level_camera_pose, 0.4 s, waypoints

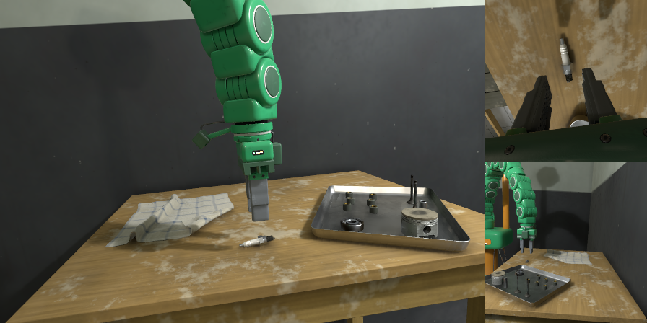R 13 166 473, 0 100 1, -12 -1 99, 38. Camera 985, -1 16 99, 100 8 0
R503541368500600501488499599038

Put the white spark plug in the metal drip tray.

R503556368
